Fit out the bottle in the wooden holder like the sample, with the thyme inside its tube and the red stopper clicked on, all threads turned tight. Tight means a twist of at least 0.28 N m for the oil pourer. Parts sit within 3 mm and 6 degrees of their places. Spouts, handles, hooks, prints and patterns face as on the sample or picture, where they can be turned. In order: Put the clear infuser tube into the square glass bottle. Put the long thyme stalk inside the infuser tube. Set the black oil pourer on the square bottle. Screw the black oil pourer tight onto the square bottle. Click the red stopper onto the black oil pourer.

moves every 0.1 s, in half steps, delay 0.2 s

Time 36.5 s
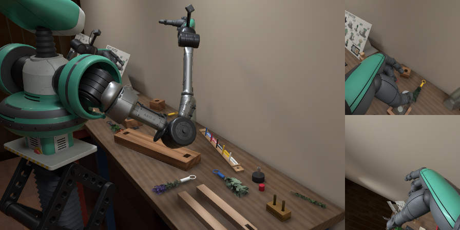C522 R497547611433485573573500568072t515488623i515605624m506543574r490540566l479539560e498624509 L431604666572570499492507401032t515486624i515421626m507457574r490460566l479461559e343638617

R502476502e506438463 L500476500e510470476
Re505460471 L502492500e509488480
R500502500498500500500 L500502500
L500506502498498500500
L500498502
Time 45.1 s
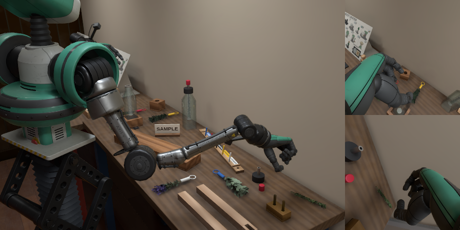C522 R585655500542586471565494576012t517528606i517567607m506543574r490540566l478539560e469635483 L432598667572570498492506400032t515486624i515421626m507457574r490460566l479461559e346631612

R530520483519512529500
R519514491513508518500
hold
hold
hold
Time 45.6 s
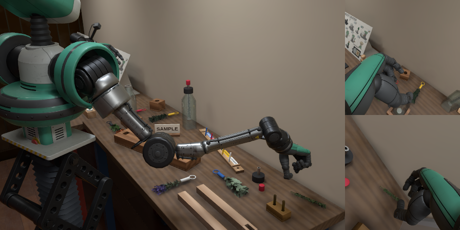C522 R590661497518597482572500569012t517528606i517567607m506543574r490540566l478539560e484626486 L432598667571570498492506400032t515486624i515421626m507457574r490460566l479461559e346631612

hold
hold
R505526507
R510552515
R513564518500498500500
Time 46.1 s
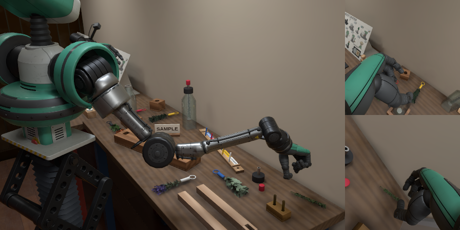C522 R590661497519596482572499569012t517528606i517567607m506543574r490540566l478539560e484626486 L432598667572570498492506400032t515486624i515421626m507457574r490460566l479461559e346631612

R515562520
R513562518
R513558516
R508544511500500500500
R503530506
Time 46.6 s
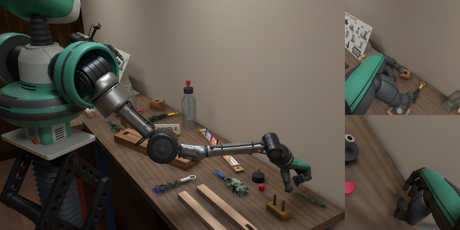C522 R594678502518597482572500570012t517528606i517567607m506543574r490540566l478539560e486625490 L432598667571570498492506400032t515486624i515421626m507457574r490460566l479461559e346631612

R500522502
R500518500
R500512500
Ri500501501
R498510500
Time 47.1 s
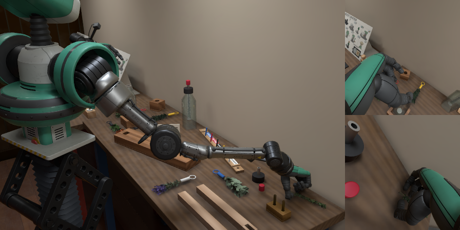C522 R595684503519597482572499570012t517528606i517566607m506543574r490540566l478539560e489623492 L432598667572570498492506400032t515486624i515421626m507457574r490460566l479461559e346631612

Ri500501502
hold
Rt501502501i500499502
R498506500t500505500i500496501
R498502500
Ri500496501
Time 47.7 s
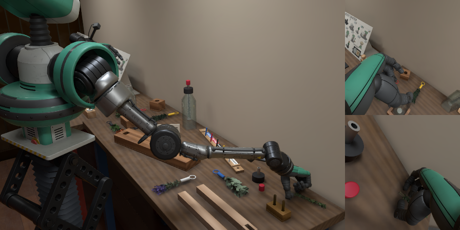C522 R595684503519597482572499570011t517528606i518566607m506543574r490540566l478539560e489623492 L431598667572570498492506400032t515486624i515421626m507457574r490460566l479461559e346631612

Rt500502500i500496500
Ri500496500
Rt500502500i500495500
Rt500502500i500496501
Rt500503500i500496501
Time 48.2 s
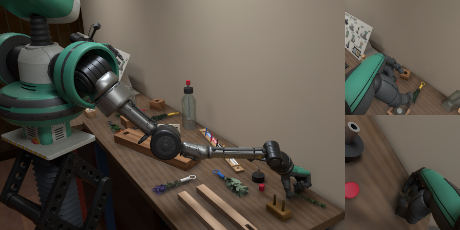C522 R595684503519597482572499570003t517533606i518560607m506543574r490540566l478539560e489623492 L432598667572570498492506400032t515486624i515421626m507457574r490460566l479461559e346631612

Ri500496501
Rt500499500i500499500
Rt501501498i501497498m500500498r500500498l501500498
Rt501502498m500500497r500500497
Rt501504498i501496499m500500497l501500497
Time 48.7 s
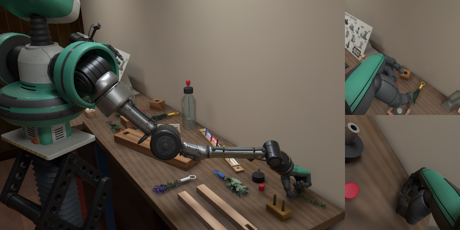C522 R595683503519597482572499570001t517534607i518557608m506543574r490540566l478539560e488623492 L432598667572570498492506400032t515486624i515421626m507457574r490460566l479461559e346631612

Ri500497499m500500497r500500497
R498502498m500500497r500500497l500500498
R498494498m500500497l500500498
R498484498m500500497r500500497l500500498
R498470498t500503499m500500497l500501498e494506501
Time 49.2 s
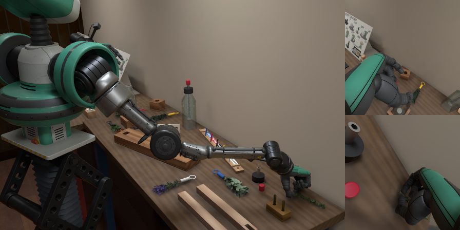C522 R595684503518597482572500570000t518535606i519556607m506543569r490540562l479540556e488623492 L432598667572570498492506400032t515486624i515421626m507457574r490460566l479461559e346631612

R496460499t500502500i500498500m500501498r500501498
R491442497m500501500
R483428495500500502500i500498499m500500501r500501501
R469422499507502505500t500502499l500500501
R455426507513504508500
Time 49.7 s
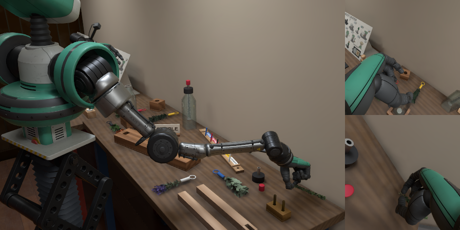C522 R593673503519597482572500570001t518535606i518557608m506544566r490541559l479540554e486625491 L432598667572570498492506400032t515486624i515421626m507457574r490460566l479461559e346631612

R437430514522506513500t500503499i501497499m500500501
R426430520529508516500
R421432523531508517500i501496498m500500499r499501499l500500499
R417434523531508519500t500504498r499501498
R417436523531510519500m500501498l500501498e471522523
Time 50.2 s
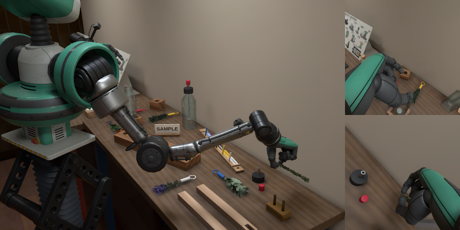C522 R578654506509600498575494566000t517535606i519556608m506544568r490541560l478540554e479630488 L432598667571570498492506400032t515486624i515421626m507457574r490460566l479461559e346631612

R417434523533510519500i500496498m500501498
R417434525533508519500r500500499
R417434525532508521500
R419436523532508521500e478514516
R425440522531508517500e472512492
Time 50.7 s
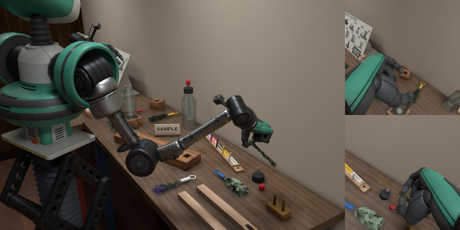C522 R556637513495597525582489557000t517535606i519556608m506545565r490542558l478541553e470636493 L432598667571570498492506400032t515486624i515421626m507457574r490460566l479461559e346631612

R450462514520504511500e479508483
R481484505509502507500
R498498502
Rt501502499i501497498
Rm500499502r500500501l501499501
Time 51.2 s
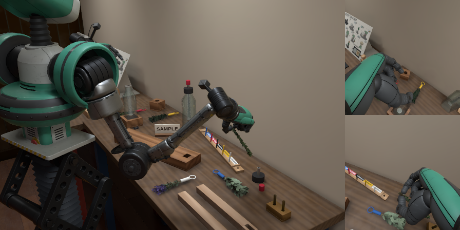C522 R543627517488590542586488550000t517535606i519556608m506545565r490542558l478541552e465639493 L432598666572570498492506400032t515486624i515421626m507457574r490460566l479461559e346631612

Rr500500502
Rm500499502l501499502 B502503502
Rm500500502 B507511507
B514523514
B521536522
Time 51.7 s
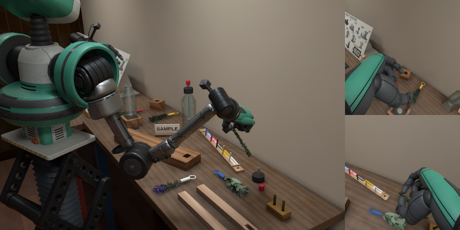C522 R543627518487590542585488551000t518535606i519556608m506544567r490542560l479540554e465639494 L431598667571570499493506400032t515486624i515421626m507457574r490460566l479461559e346631612

B526546528
B529552532
B531554533
B531553533
B528549531
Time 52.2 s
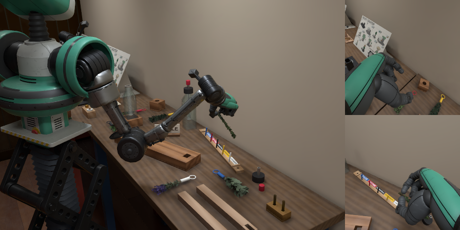C522 R533627556483590541580489558000t518535606i519556608m506544568r490542560l479540554e459639520 L408599694571570505502506400032t515486624i515421626m507457574r490460566l479461559e331631628

B524543527
B519533521
B513522514
hold
hold
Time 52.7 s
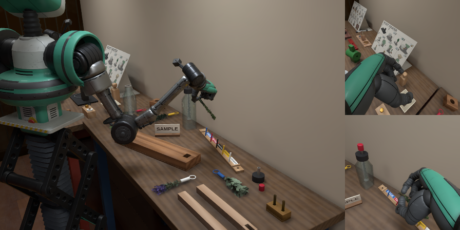C522 R519626594480590539574489566000t518535606i519556608m506544568r490542560l479540554e449639553 L381599719571570512511505401032t515486624i515421626m507457574r490460566l479461559e310631647

hold
hold
hold
hold
hold
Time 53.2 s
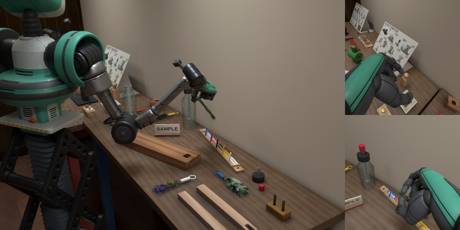C522 R519627594479590539574488566000t518535606i519556608m506544568r490542560l479540554e448639555 L381598718570570513512506401032t515486624i515421626m507457574r490460566l479461559e308631648

hold
hold
hold
hold
R472476527511488502500e499500482 L516508473502508502500
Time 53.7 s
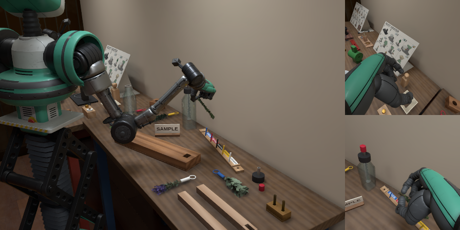C522 R519627595479590539574488566000t518535606i519556608m506544568r490542560l479540554e447639556 L381598719570570513512506401032t515486624i515421626m507457574r490460566l479461559e307631649

R443454552521476507500e500498464 L535514442503518504500
R431444562526472508500e503494453 L547518424505522505500
R431444562526472508500e504492459 L547516424505522505500
R431446564526470510500t500502500e504496489 L545518426503522504500
R430446566526472512500t500503500i500496498m500500499 L545518428503522504500
